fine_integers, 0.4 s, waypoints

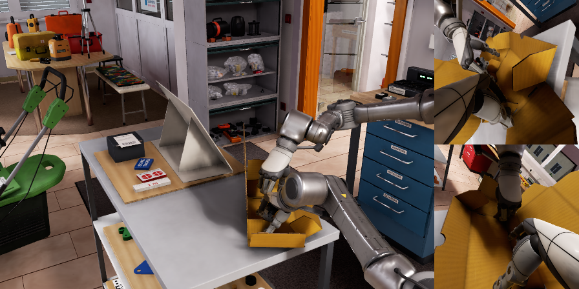R 652 -54 52, 11 -5 -99, 53 85 2, 65, tips 10 -4 134, 17 107 136, 7 47 80, -11 44 71. L 672 91 29, 44 6 -90, -14 99 0, 0, tips 19 -44 121, 20 -58 122, 7 -49 66, -11 -47 60. Base. Camera 664 1046 692, 13 -91 -39, -99 -13 -2
65223,-5375,5244,8282,29067,-254,6457,966,-407,13370,1651,10653,13591,715,4688,8003,-1072,4355,7090,67182,9150,2890,-1844,26741,465,0,1864,-4398,12148,1953,-5768,12245,746,-4851,6641,-1070,-4701,6022,0,0,0

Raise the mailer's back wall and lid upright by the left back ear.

63930,-7057,7744,5947,29916,-158,5739,1089,143,13386,1645,10110,13553,615,4688,8003,-1076,4413,7042,67184,9194,2525,-1803,26831,442,91,2163,-7085,10638,2544,-3469,10526,743,-4809,6812,-1069,-4709,6025,-12,16,2
